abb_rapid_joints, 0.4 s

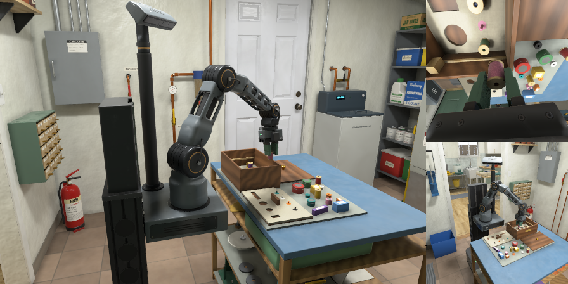R joints -26 23 100 -9 60 113, 474 173 171, 2 -15 -99, 99 13 0, 26. Torso joints 470. Base. Camera -107 -965 561, 25 93 -26, 96 -26 -1
MoveAbsJ [-26.1,22.6,100.2,-9.4,60.0,113.3], vmax, fine, tool0;
g_MoveTo 25.7;
Set_torso [469.7];
Set_base [0.0,0.0,0.0];

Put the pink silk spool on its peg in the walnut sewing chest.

MoveAbsJ [-31.1,25.9,103.9,-8.6,54.7,125.7], vmax, fine, tool0;
g_MoveTo 0.8;
